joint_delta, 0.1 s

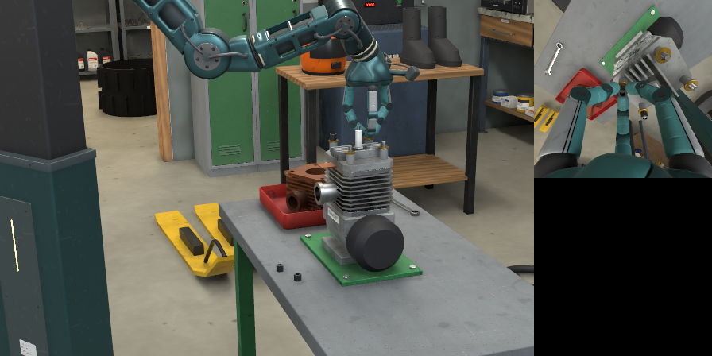R joints 56 32 79 22 -77 148, 408 -411 262, 0 0 -100, -93 38 0, 11, tips 0 -15 152, 12 7 152, -12 7 152. Torso joints 828. Base. Camera -1030 -1163 664, 78 55 -30, 57 -82 -3

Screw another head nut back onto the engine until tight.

R524544417625406247504t500498500i502501500m498501500
